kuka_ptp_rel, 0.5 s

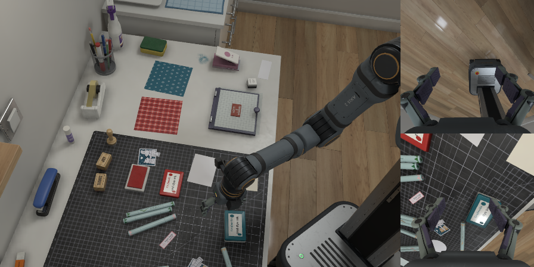R joints 10 12 97 6 -101 -71, 490 -299 67, 9 -11 -99, -94 32 -12, 88. L joints 21 0 78 0 -99 0, 532 217 38, 0 0 -100, 0 -100 0, 106. Torso joints 749. Camera 871 55 1192, -36 -44 -82, -81 59 4

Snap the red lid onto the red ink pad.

R: PTP_REL {A1 -1.67, A2 11.21, A3 -6.01, A4 -0.63, A5 19.60, A6 -39.53}
R: GRIP(98.4)
L: PTP_REL {A1 0.02, A2 0.03, A3 -0.05, A4 0.04, A5 0.02, A6 -0.01}
